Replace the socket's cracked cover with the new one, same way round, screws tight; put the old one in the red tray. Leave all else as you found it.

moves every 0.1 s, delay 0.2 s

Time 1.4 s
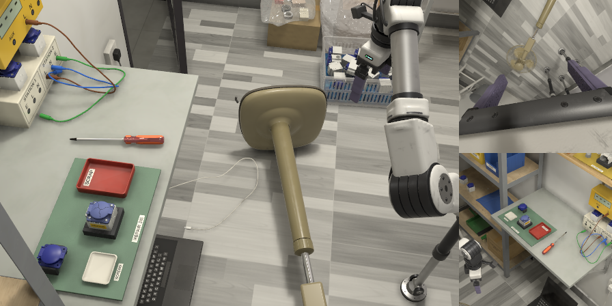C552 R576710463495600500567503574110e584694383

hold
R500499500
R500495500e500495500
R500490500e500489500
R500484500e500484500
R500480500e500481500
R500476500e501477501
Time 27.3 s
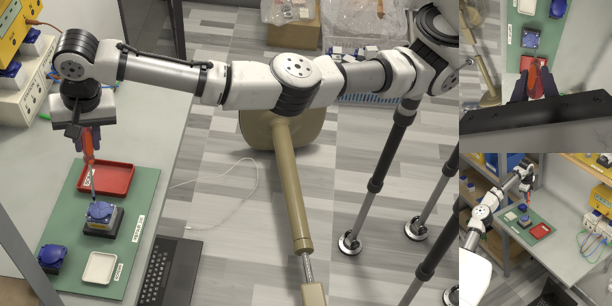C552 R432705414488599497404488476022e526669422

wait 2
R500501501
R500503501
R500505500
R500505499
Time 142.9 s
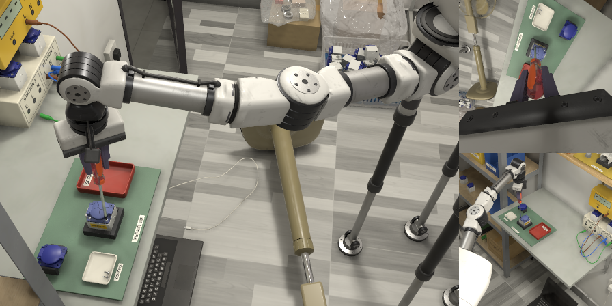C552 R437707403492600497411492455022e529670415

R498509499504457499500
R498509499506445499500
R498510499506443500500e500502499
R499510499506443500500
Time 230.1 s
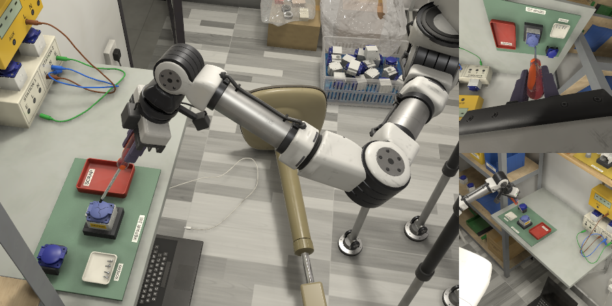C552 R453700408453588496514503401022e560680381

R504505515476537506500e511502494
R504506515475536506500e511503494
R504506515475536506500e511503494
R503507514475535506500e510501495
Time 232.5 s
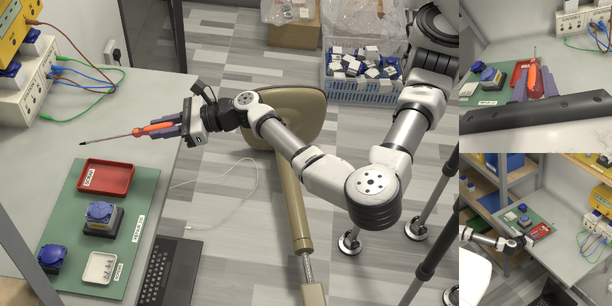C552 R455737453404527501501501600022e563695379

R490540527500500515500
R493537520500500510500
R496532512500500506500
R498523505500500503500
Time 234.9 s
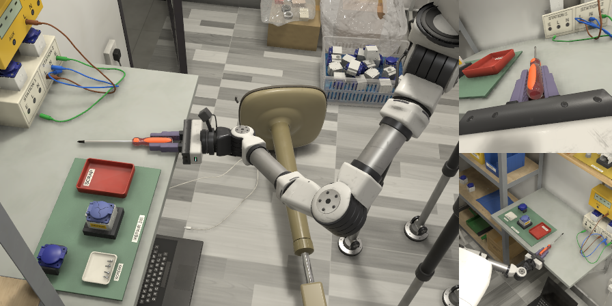C552 R451765468400502501501501600022e556731396

hold
hold
hold
hold
hold
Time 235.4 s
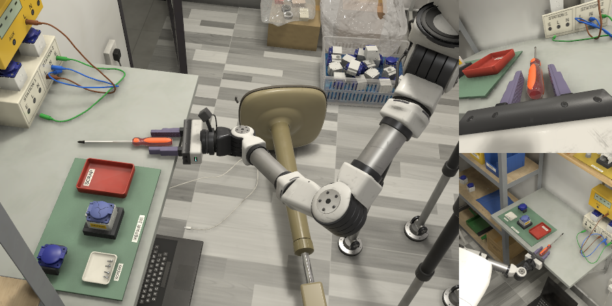C552 R451765468400502501501501600049e556731396

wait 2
R505498500
R511496500500501500519
R516491499499501498500
R518486498499501495500
R515478496500502490500
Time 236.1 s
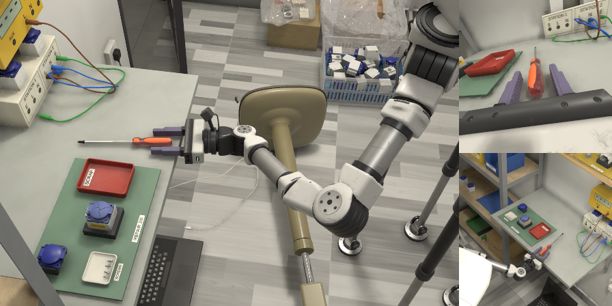C552 R453764468400502502502501600049e557731395

R510474493500503486500
R500474484499504484500
R491477475499504483500
R482482464499504483500
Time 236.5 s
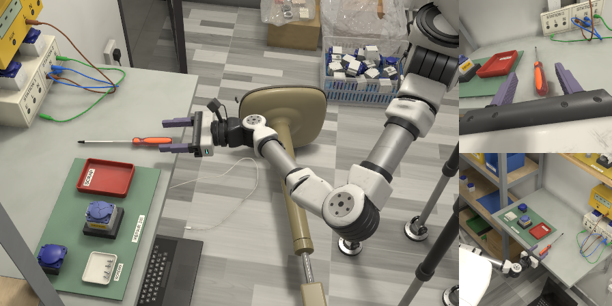C552 R459757466401515504504501600068e559721388

R476486455499504484500
R473489450499503485500
R472489449499503485500
R472490449499503485500
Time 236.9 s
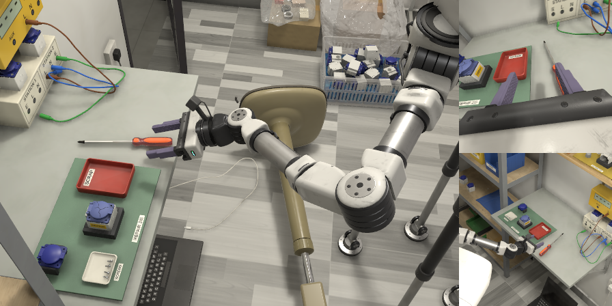C552 R451748449409540509511502599068e561689380

R473490449499504485500
R475492451499503486500
R477492453499502489500
R482495456499501493500
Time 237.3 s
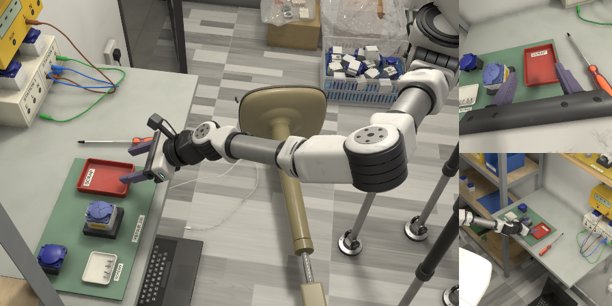C552 R439745428419558512516501599068e556661389

R488499460500501496500
R494503470500500498500
R497504481
R499503491
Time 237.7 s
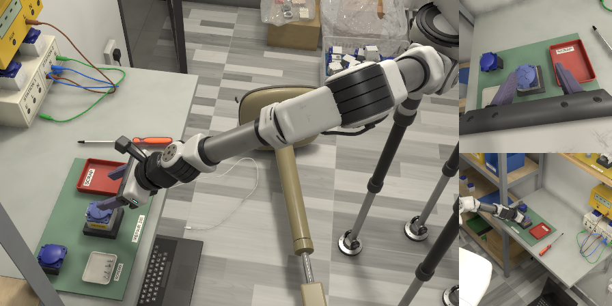C552 R433743410425565513517500598068e549650400

hold
hold
hold
R497504501500500500495
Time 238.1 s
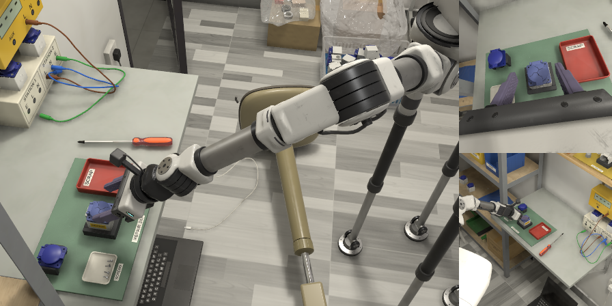C552 R432744407425565513517500599068e549651400

R495507501
R492511502
R490514502500501500500
R492514502
R496512501
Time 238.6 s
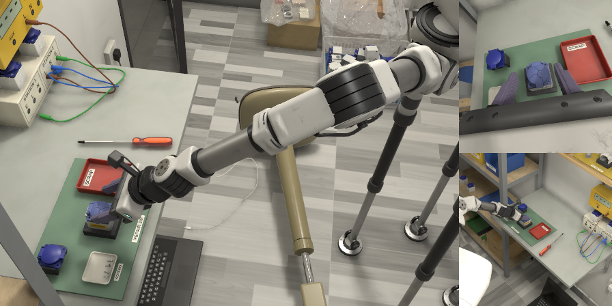C552 R430746407426565513517500599063e547653400

R498508500
R499506499
R500503500
hold
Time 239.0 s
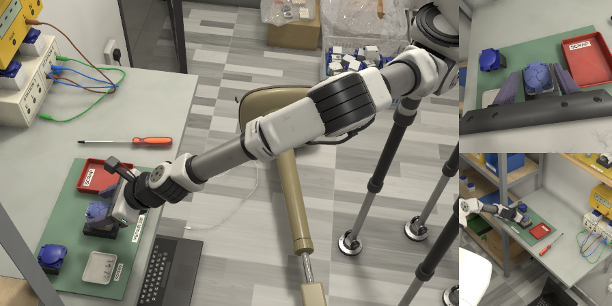C552 R428751408426565514518500598063e545658400

hold
R500500499500500500460
R500500500500500500460
R500500500500500500460
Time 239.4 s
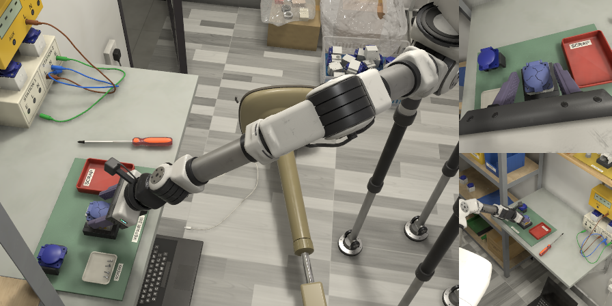C552 R428752408426565514518500598063e545659400

R500500500500500500460
R500500499500500500490
R500500500500500500490
R500500500500500500490
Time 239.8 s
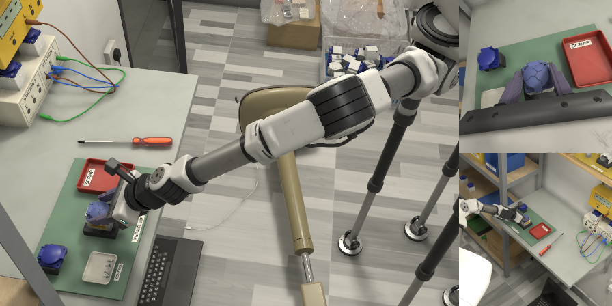C552 R428752407426565514518500598049e545659400

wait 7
R500498500
R500495500
R500488500
R500483502
R500481509
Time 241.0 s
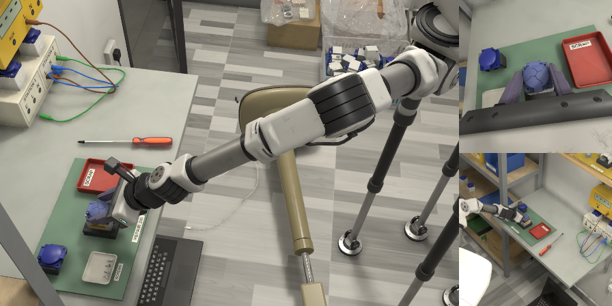C552 R428751407426565514518500598049e545658400

R499482518
R497488530
R496496540
R496504544
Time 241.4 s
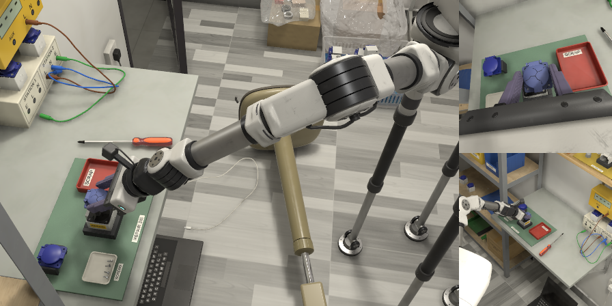C552 R428743414426565514518500598049e545651405

R497509541
R497515533
R497521526e491522496
R498523518e494526491
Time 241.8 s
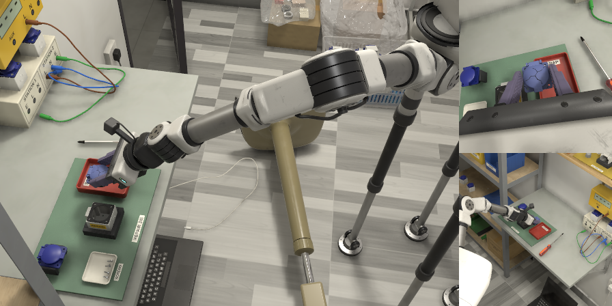C552 R426746431425565514518500598049e541653408

R499520512e497526489
R500514506e499518492
R500508502e499511496
R500504500e500505498
